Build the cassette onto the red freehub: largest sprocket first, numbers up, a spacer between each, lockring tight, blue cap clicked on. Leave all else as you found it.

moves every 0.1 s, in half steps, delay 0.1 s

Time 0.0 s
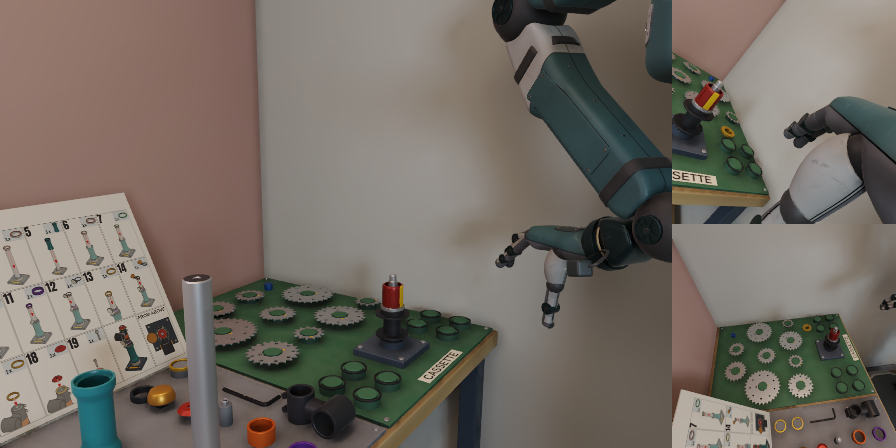C512 R565563435480588543472453583096t515488623i521606624m504606625e564467448

hold
R493498511496500499500
R483496527492500500500
R470488549485500501500
R458478564478500499500
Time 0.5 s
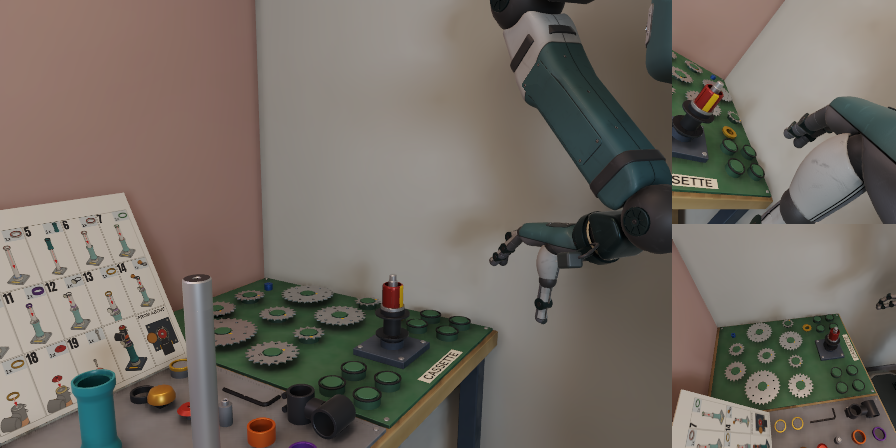C512 R561562441479590538472458586096t515488623i521606624m504606625e563458449

R448464572472500498500
R444448571469500499500
R445428561468502497500
R450416546466502496500
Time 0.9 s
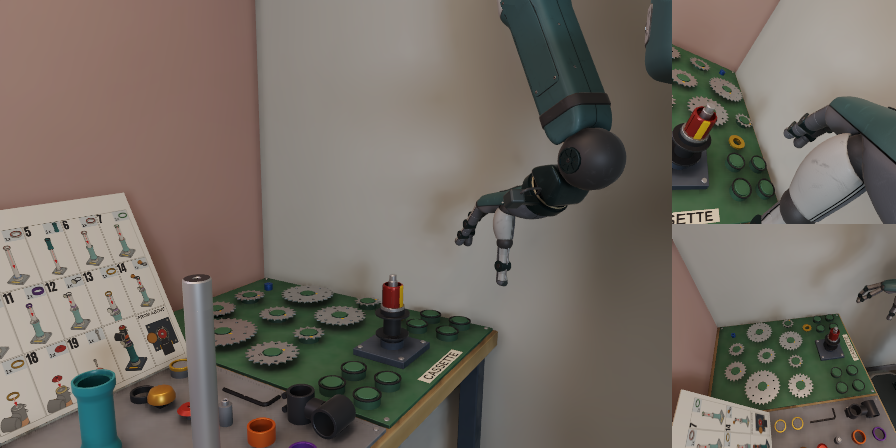C512 R550552455481597517472478593096t515488623i521606624m504606625e560424445

R456406529466502494500
R464400512468502495500
R473394500471504493500
R480396487471504493500
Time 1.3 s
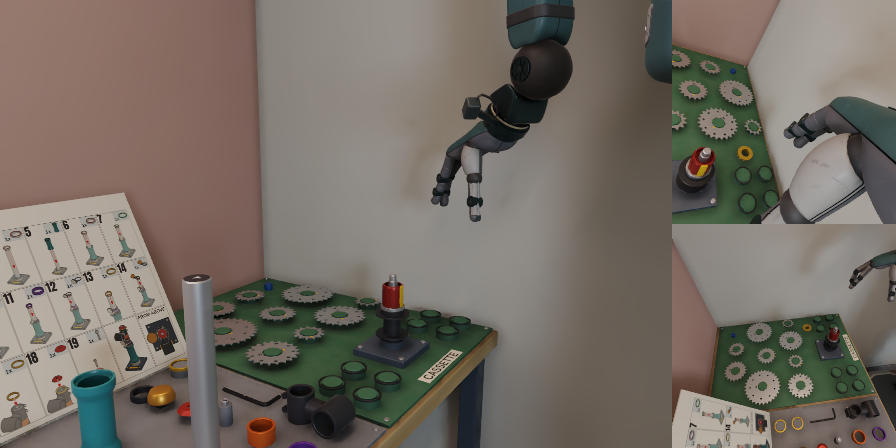C512 R542531458484599495473501596096t515488623i521606624m504606625e565392428

R489404479475504492500
R494418474479502493500
R497440477485502494500
R498460483488502497500
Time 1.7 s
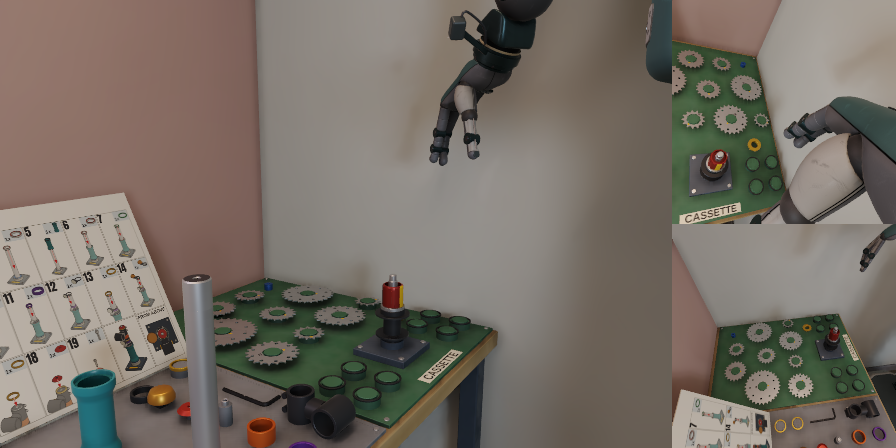C512 R541513452488597480476516596096t515488623i521606624m504606625e573375410

R498476491
hold
hold
hold
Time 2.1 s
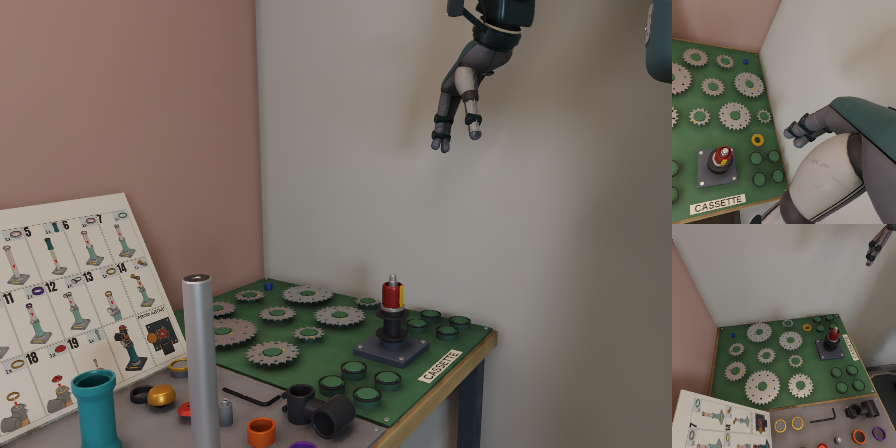C512 R541510451489597478477519595096t515488623i521606624m504606625e574373406

hold
R500500498t500499500i500502499
Rt500492497i500509496m500505498
R500500500t499485492i500517490m500512493
Rt502480487i500522484m500520486
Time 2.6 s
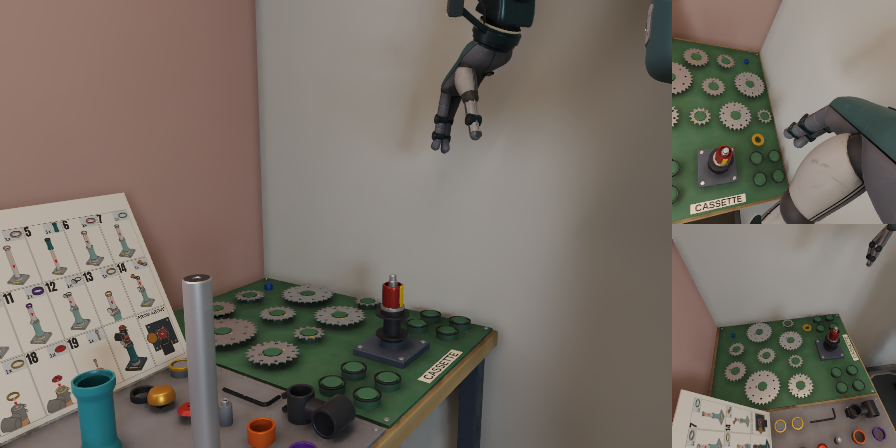C512 R541510451489597478477519595096t515484622i521609623m504609624e574373406

Rt501483486m500515488
Ri500510490m500510491
Rt500495495i500505495m500507495
Rt499498498
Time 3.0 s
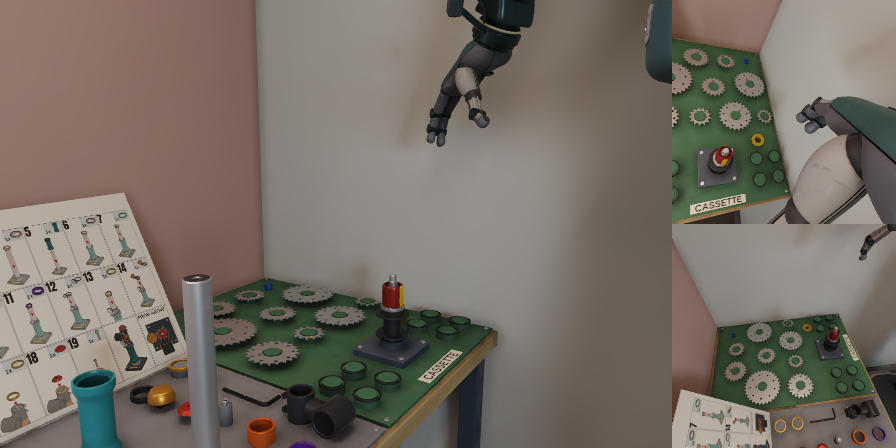C512 R541510451489597478477519595096t516464607i521629608m504628610e574373406

Rt499500500i500498501m500501500
R483502504500494500500t499505505i500494505m500494505
R452502511504486499500
R424504519508478500500t500505504i500495504m500494504
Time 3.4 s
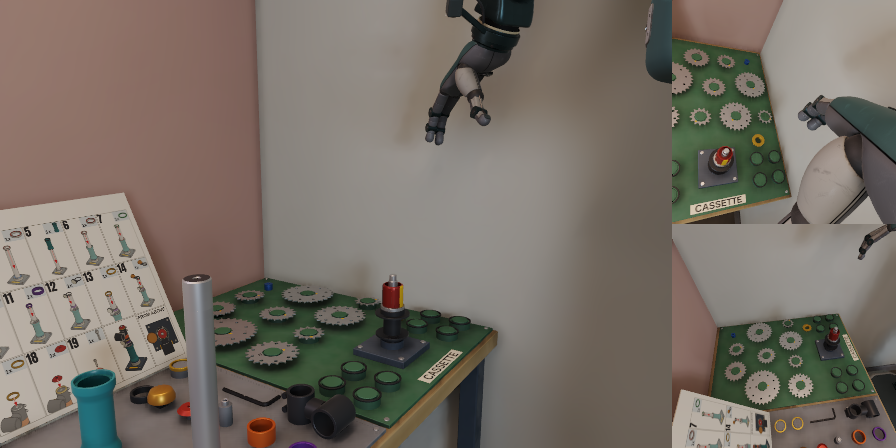C512 R537511452490597478472518594096t515467610i521625611m504625613e572374407

R404504523512474503500t500504503i500496503m500496503
R398504523512474503500
R396504525512474503500t500503502m500499501
R396504525512476503500i500497501m500498500
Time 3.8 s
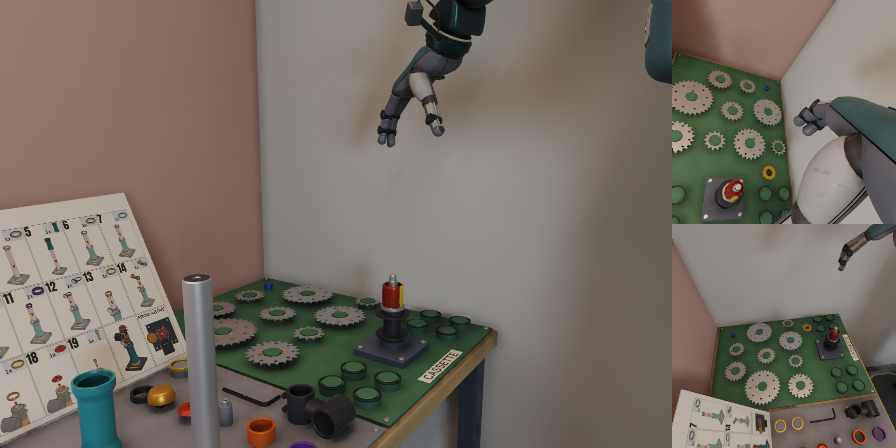C512 R516512458493599485454511588096t515471613i521621614m504622616e563379410

R394504523511476505500i501500500m500500499
R394504523513478505500i500498501m500499500
R396504523513480505500t500505502i500496502m500498501
R396504523511480505500t500499499i500501499m500501500
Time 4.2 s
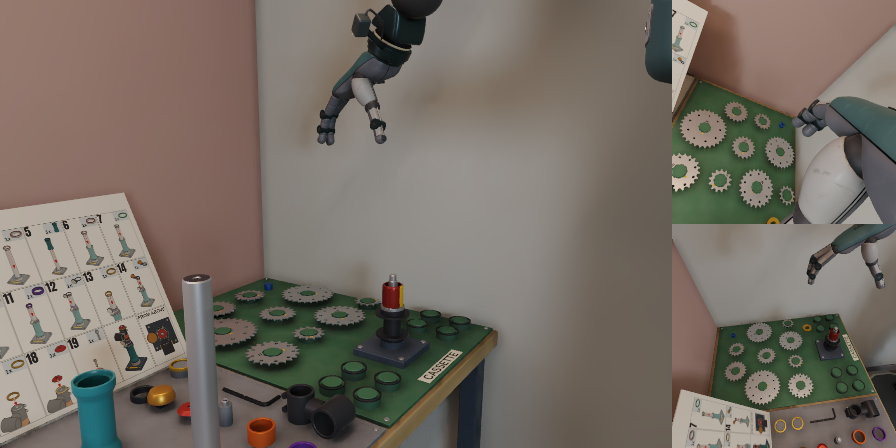C512 R497513463493599491441503581096t515473614i521620615m504621615e553387413

R396504523511480505500t500498499i500503499
R396506525513482505500
R398506525513484505500
R398504525513484505500
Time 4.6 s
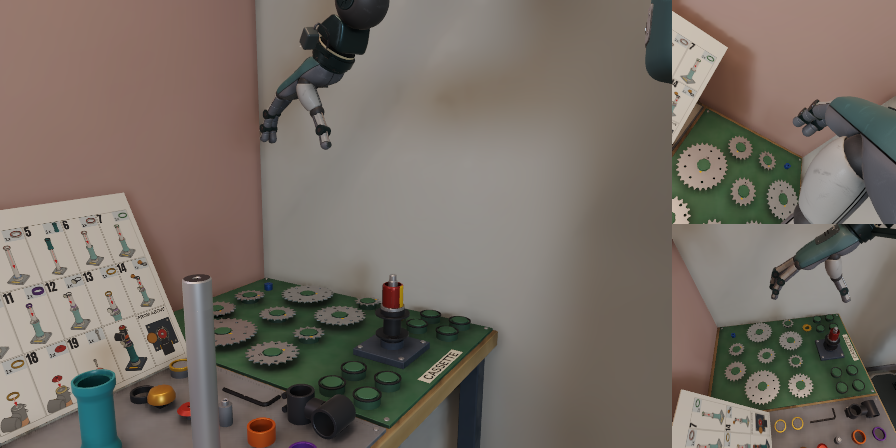C512 R475514469491600499431495572096t515472614i521622614m504622615e543396415

R398504525513484505500
R400504524513486505500
R404504523511486505500
R420504518509488504500
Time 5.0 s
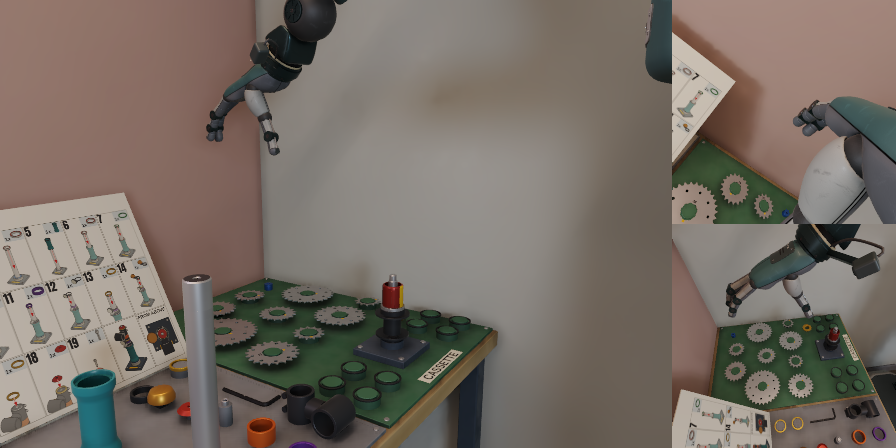C512 R453515474489599506423487563096t515472614i521622614m504622615e535408417

R441502515507492504500
R465500508505496503500
hold
R498500500501500502500
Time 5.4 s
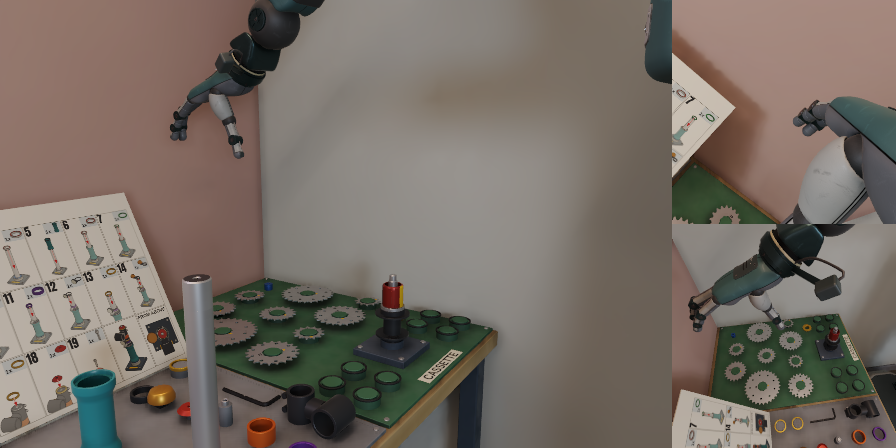C512 R442515477487599510420483558096t515472614i521622614m504622615e531414417

hold
hold
R502502500
R502508500e500508500
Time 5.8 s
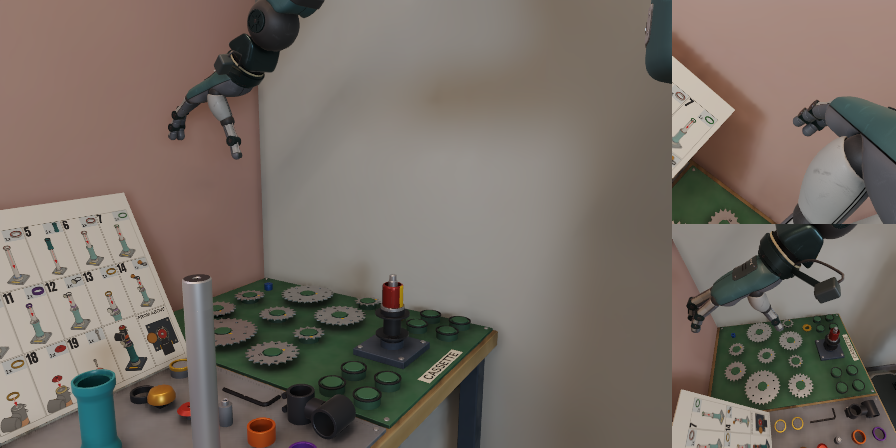C512 R442515477486598510420483558096t515472614i521622614m504622615e531414417

R500516500e500518500
R500526500e500528500
R500532500e500534500
R500542500e500542500
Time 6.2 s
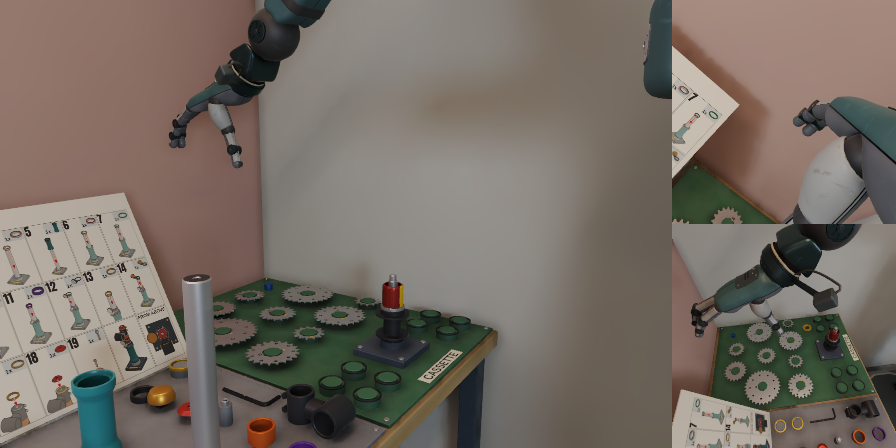C512 R442521477486598510420483558096t515472614i521622614m504622615e531420417

R500548500e500548502
R500554500e498552501
R500554502e498550501
R500544500e500544502
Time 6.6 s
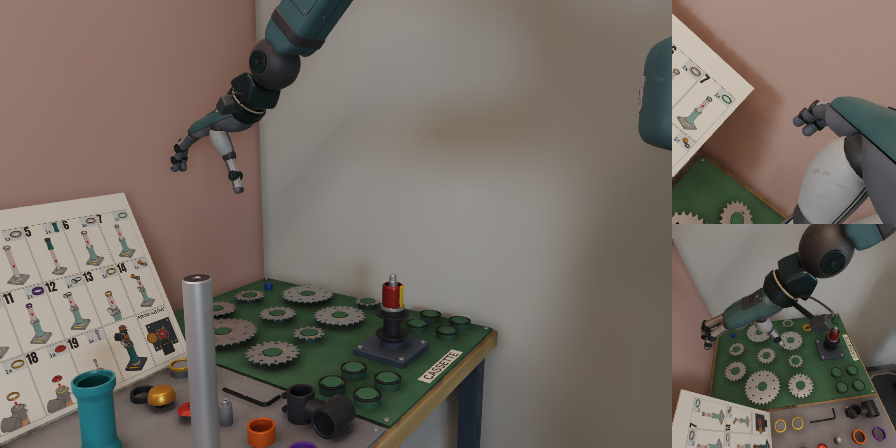C512 R442533477486598510420483558096t515472614i521622614m504622615e531431417

R500540500e500542500
R500542500e500544500
R500544500e500544500
R500544500e500544500
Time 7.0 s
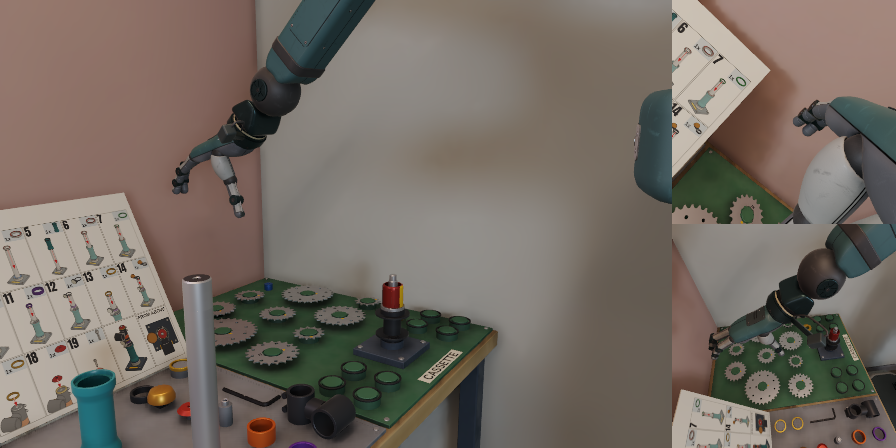C512 R442541477486598510420483558096t515472614i521622614m504622615e531440417

R502546500e500546500
R500546500e500546500
R500542500e500542500
R500540500e500540500
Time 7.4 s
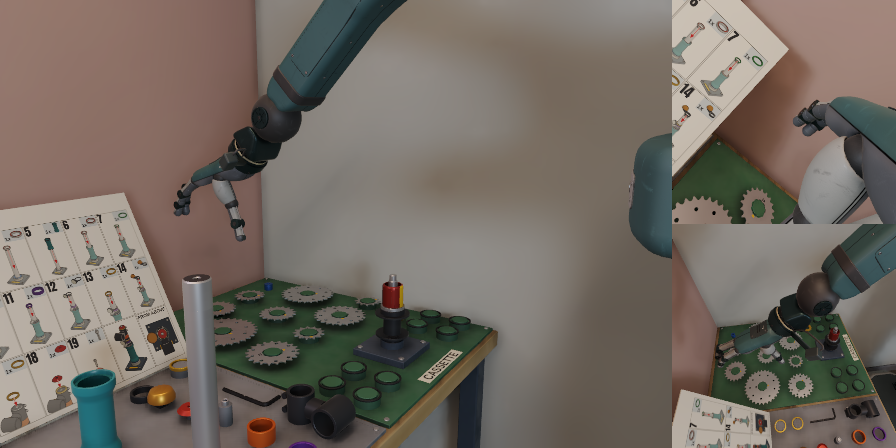C512 R442551477486598510420483558096t515472614i521622614m504622615e531449417

R500538500e500538500
R500538500e500538500
R500538500e500538500
R500538500e500538500
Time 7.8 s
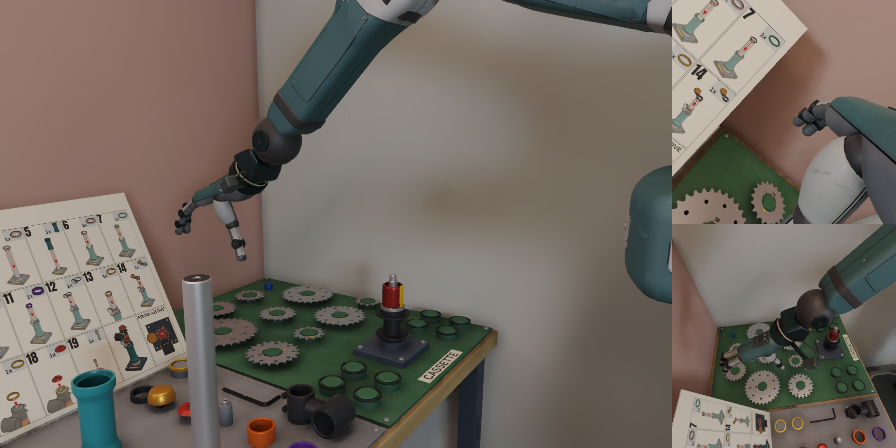C512 R442559477486598510420482558096t515472614i521622614m504622615e531458417

R500536500e500538500
R500536500e502538500
R500538500e500540500
R500540500e500540500
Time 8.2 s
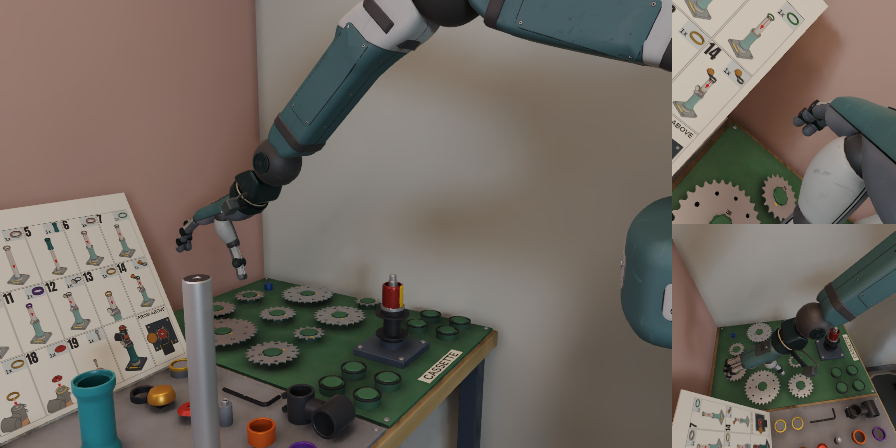C512 R442567477486598510420483558096t515472614i521622614m504622615e531466417

R500540500e500540500
R502542500e500542500
R502544500e500544500
R500544500e500544500
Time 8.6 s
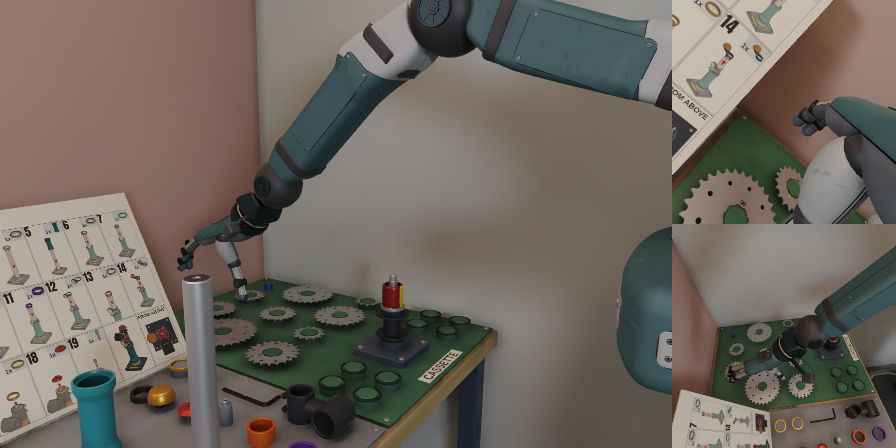C512 R443577477486598510420482558096t515472614i521622614m504622615e531475417

R500540500e500542500
R500540500e500542500
R500536500e502538499
R500528500e502534499
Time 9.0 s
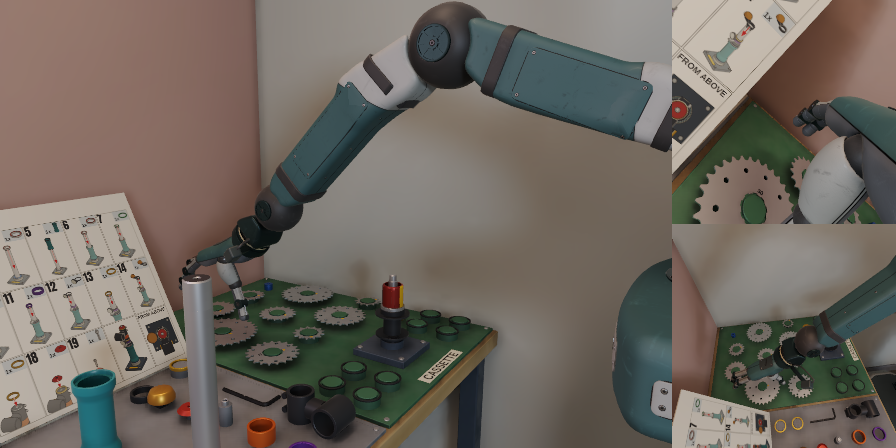C512 R442585477486598510420482558096t515472614i521622614m504622615e531484417

R500520500e502522499
R500512500e500512500
hold
hold
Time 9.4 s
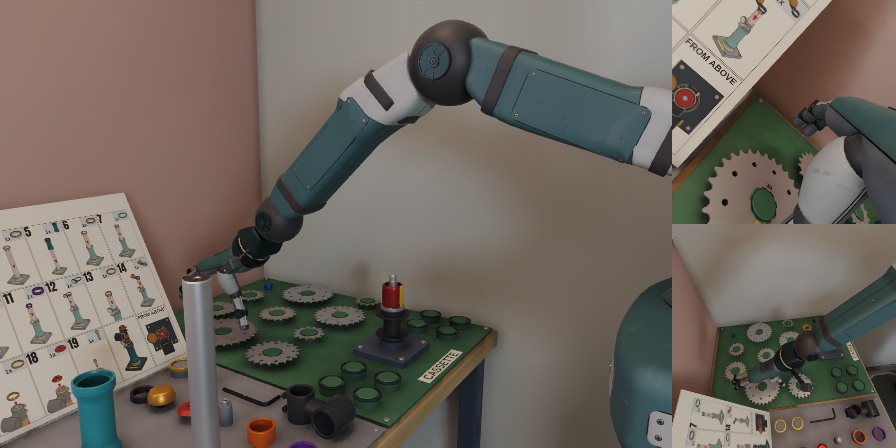C512 R442588477486598510420482558096t515472614i521622614m504622615e531487417

hold
R500518500
R500536502
R498540501
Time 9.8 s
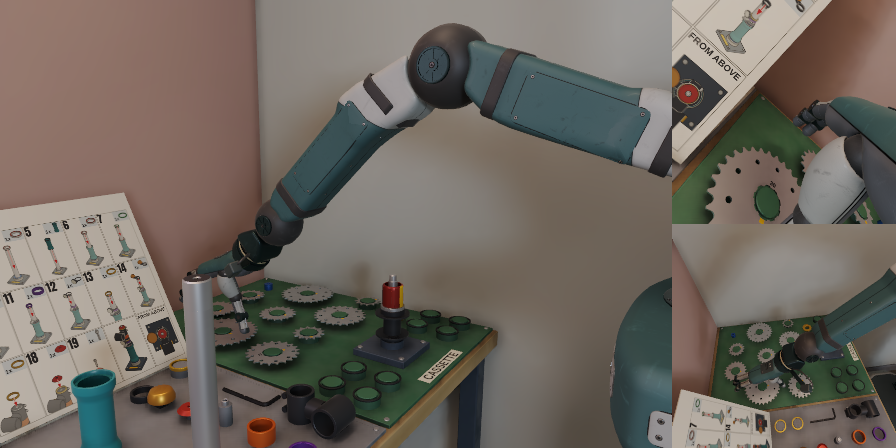C512 R442591477486598510420482558096t515472614i521622614m504622615e530489418

R498532501
R497518505
R496508509
R500500510500502500500
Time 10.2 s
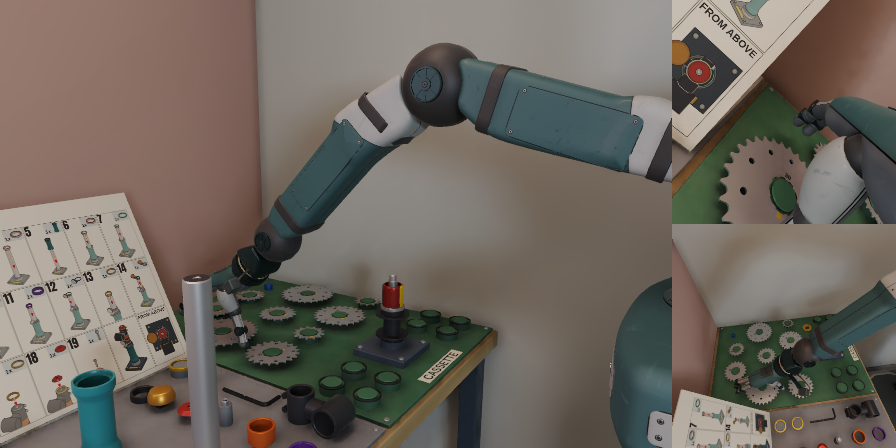C512 R442596478486598510420483558096t515472614i521622614m504622615e529494419

R506500510
R510500511500502500500
R510500511500502500500t500501500
R506500508
